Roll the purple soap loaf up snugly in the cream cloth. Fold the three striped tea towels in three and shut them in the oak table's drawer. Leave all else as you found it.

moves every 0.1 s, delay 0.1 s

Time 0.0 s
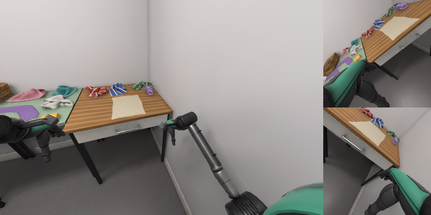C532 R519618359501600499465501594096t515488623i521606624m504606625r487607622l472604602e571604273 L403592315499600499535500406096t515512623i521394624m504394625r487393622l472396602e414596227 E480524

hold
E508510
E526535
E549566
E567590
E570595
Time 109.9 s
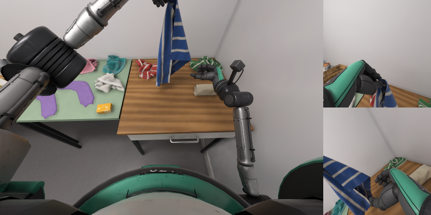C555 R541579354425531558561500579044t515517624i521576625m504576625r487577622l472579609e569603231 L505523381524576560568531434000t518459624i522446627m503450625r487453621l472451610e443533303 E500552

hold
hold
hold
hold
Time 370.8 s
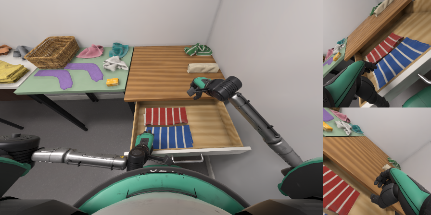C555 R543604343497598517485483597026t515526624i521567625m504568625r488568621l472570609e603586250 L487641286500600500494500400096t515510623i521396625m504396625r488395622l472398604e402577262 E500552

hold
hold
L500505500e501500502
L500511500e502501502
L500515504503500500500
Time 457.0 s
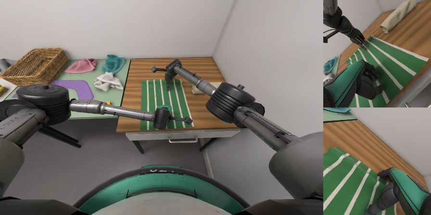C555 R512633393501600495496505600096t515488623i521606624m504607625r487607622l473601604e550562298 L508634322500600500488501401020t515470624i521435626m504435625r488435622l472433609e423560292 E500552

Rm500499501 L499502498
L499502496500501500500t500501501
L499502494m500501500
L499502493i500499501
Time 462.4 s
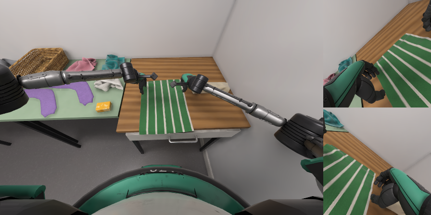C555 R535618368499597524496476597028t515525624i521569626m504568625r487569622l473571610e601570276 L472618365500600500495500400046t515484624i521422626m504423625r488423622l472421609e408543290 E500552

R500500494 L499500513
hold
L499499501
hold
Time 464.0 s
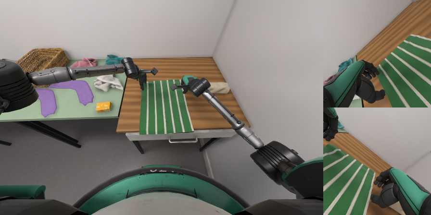C555 R535619366499597526496474597028t515525624i521569626m504568625r487569622l473571610e589589263 L472618372500600500495500400046t515484624i521422626m504423625r488423622l472421609e411543292 E500552

hold
B498500500
B489500500
B476500499
B461501499
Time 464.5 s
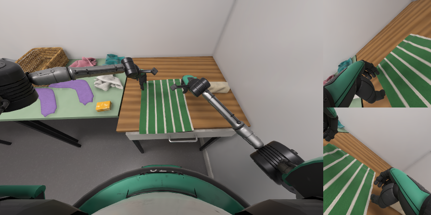C556 R535619365499597525496475597028t515525624i521569626m504568625r487569622l473571610e589589262 L472618371500600499495499400046t515484624i521422626m504423625r488423622l472421609e411542291 E500552

B450501499
B441501499
B436501499
B435501499
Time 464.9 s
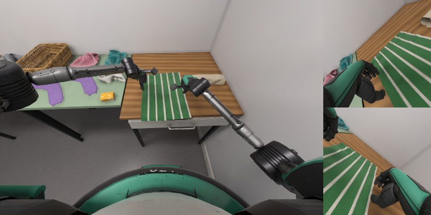C555 R535618366499597526496474597028t515525624i521569626m504568625r487569622l473571610e589590267 L472618372500600500495500400046t515484624i521422626m504423625r488423622l472421609e411543295 E500552

B439501499
B445501498
B454501499
B466500499
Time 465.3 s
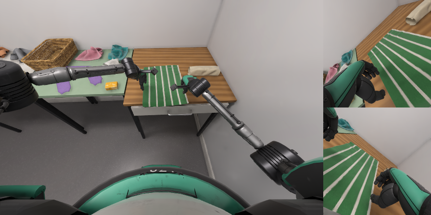C555 R535618366499597526496474596028t515525624i521569626m504568625r487569622l473571610e589590267 L472617372500600500495500400046t515484624i521422626m504423625r488423622l472421609e411543295 E500552

B481500500
hold
hold
hold
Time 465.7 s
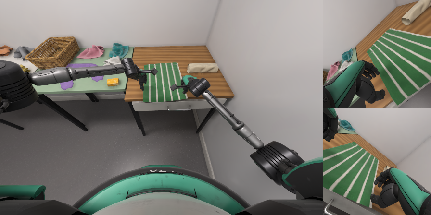C555 R535618366499596526496474596028t515525624i521569626m504568625r487569622l473571610e589590264 L472617372500600501495501400046t515484624i521422626m504423625r488423622l472421609e411543292 E500551

hold
hold
R500498498
hold
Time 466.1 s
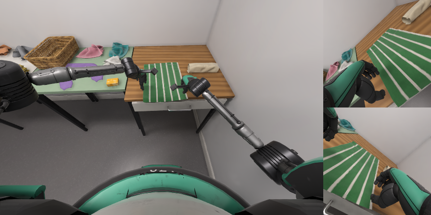C555 R535618366499597526496474596028t515525624i521569626m504568625r487569622l473571610e589590263 L472618372500600500495500400046t515484624i521422626m504423625r488423622l472421609e411543292 E500552

hold
hold
hold
R500501495501500500500 L501501502
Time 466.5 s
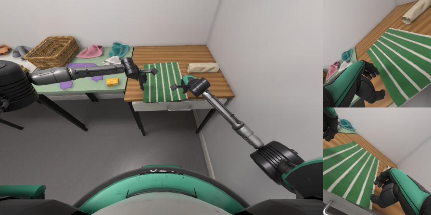C555 R535619366499597526496474597028t515525624i521569626m504568625r487569622l473571610e589589263 L472618372500600500495500400046t515484624i521422626m504423625r488423622l472421609e411543291 E500552

R499504490502500500500 L502503506500499500500
R499508484504500500500 L503505510
R499510481505499500500 L503506513500499500500
R499511478505499500500 L503507514500498500500
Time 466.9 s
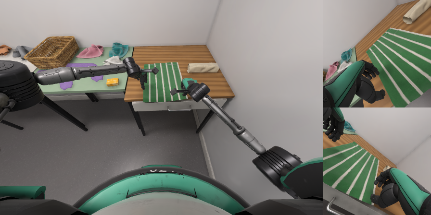C555 R534621362499595530496470595028t515525624i521569626m504568625r487569622l473571610e590591259 L472619375500600500496500400046t515484624i521422626m504423625r488423622l472421609e414544293 E500552

R499511478505500500500 L504508514
R499514481505500500500 L504509513
R499517485505500500500 L504510513500499500500
R499520487504500501500 L503511513
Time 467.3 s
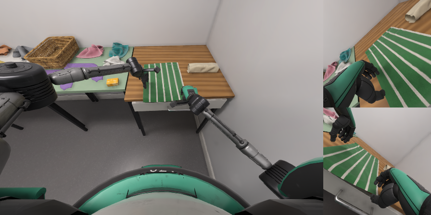C555 R534626354498593537495463593028t515525624i521569626m504568625r487569622l473571610e592593250 L474623381500600500498500400046t515484624i521422626m504423625r488423622l472421609e420546295 E500552

R499521487503500501500 L504512512501499500500
R499521489503500500500 L503511511501499500500
R499521490503500500500e497503488 L503511510
R499522494 L501511507500499500500
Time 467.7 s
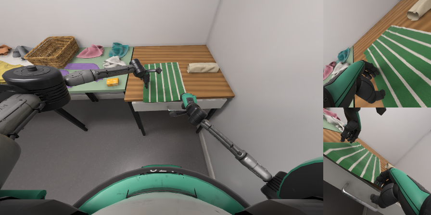C555 R534634349498591541495459591028t515525624i521569626m504568625r487569622l473571610e591595242 L475628386500600500500500400046t515484624i521422626m504423625r488423622l472421609e426549297 E500552

R500523497 L501510504
R500523499 L501510502
R500522500 L500509502
R500518500 L500507501
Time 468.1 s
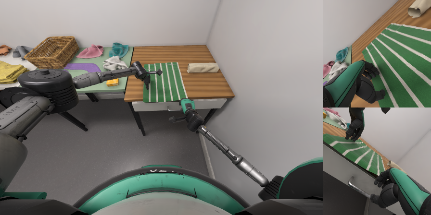C555 R534644348498591542495458591028t515525624i521569626m504568625r487569622l473571610e589597239 L475632387500600500500500400046t515484624i521422626m504423625r488423622l472421609e431552297 E500552

R500513500 L501505500
R500507500 L500503500
L500501500
hold
